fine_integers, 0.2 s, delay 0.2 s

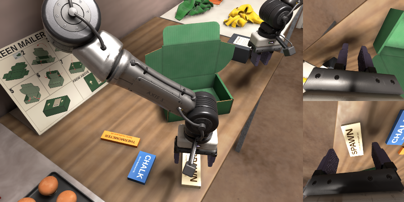R 433 -90 900, 0 0 -100, -47 -88 0, 78. L 193 296 966, 0 -1 -100, -19 -98 1, 26. Base. Camera 757 -327 1476, -68 25 -69, 36 93 -1
43294,-8953,90003,-30474,7600,3,7829,19291,29589,96550,31226,-2919,33,2605,0,0,0

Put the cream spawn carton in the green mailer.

42707,-8575,88603,-30476,7572,-22,7829,19299,29576,96547,31236,-2907,30,2605,-6,3,2
